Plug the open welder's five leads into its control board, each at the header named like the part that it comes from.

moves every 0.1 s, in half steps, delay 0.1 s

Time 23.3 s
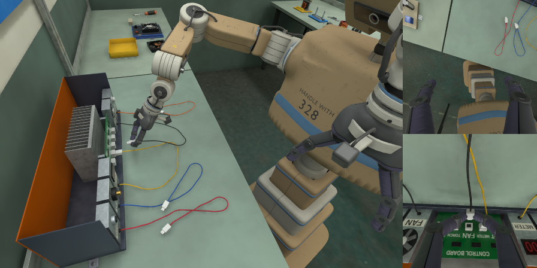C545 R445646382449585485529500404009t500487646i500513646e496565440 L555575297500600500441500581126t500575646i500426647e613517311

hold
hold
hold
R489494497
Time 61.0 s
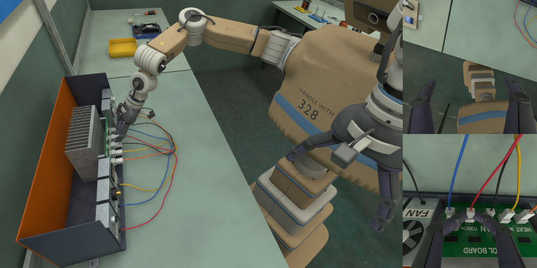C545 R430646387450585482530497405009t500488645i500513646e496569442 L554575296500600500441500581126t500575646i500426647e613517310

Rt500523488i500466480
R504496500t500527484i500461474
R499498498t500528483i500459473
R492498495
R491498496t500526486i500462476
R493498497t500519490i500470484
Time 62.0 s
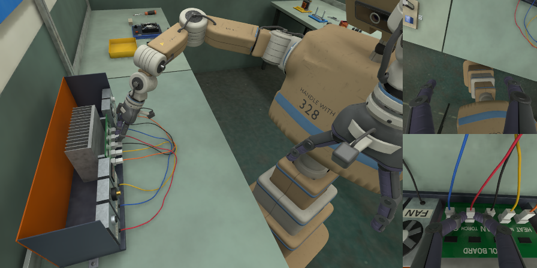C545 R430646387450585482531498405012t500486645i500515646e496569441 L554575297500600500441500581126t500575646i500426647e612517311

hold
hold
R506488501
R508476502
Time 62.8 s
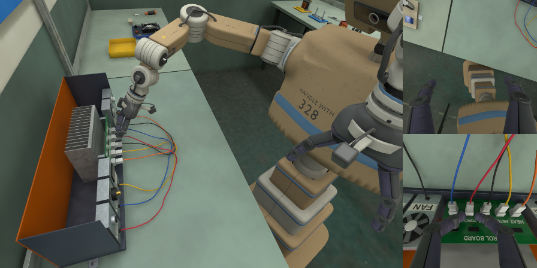C545 R433638388450585482531497405021t500481645i500519646e497564446 L555575297500600500441500581126t500575646i500426647e613517310

R571446520t500485500i500514500
R575452522t500477500i500523500
R566460520t500467500i500533500
R552468515t500463500i500537500
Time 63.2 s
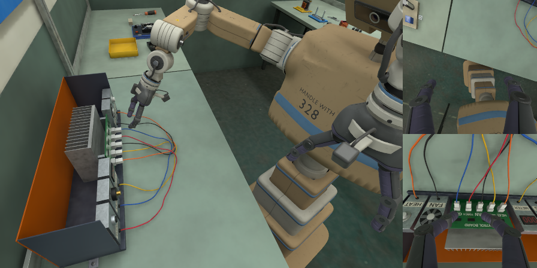C545 R447628392450585482531497405063t500459646i500539647e501559455 L555575297500600500441500581126t500575646i500426647e613517310

R539478509t500474500i500529499
R525484506t500487500
Rt500494499i500507499
R507494500
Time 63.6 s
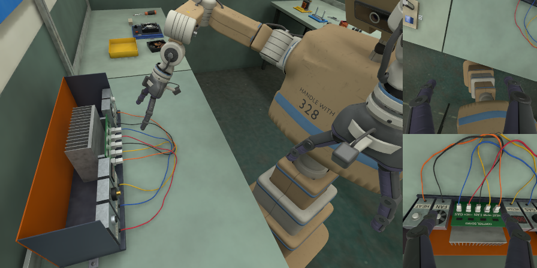C545 R453624394450585482531497405126t500427647i500573647e502558457 L555575297500600500441500581126t500575646i500426647e612517310

Rt500499500
hold
hold
hold
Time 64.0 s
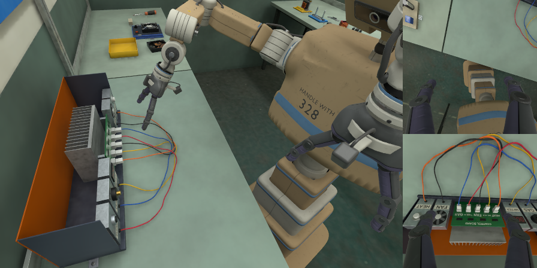C545 R454624395451585482531497405126t500425646i500574647e502558457 L555575297500600500441500581126t500575646i500426647e612517310

hold
hold
hold
hold
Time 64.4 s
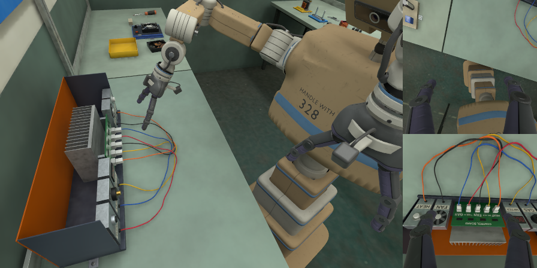C545 R454624395451585482531497405126t500426646i500574647e502558457 L555575297500600500441500581126t500575646i500426647e612517310

hold
hold
hold
hold
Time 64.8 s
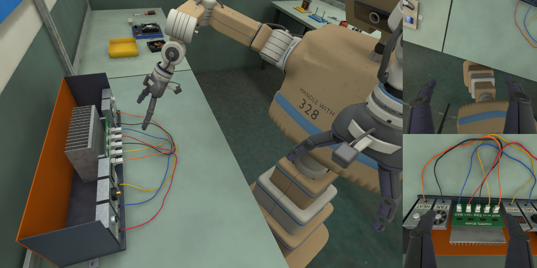C545 R454624394451585482531497405126t500426646i500574647e502558457 L555575297500600500441500581126t500575646i500426647e612517310

done
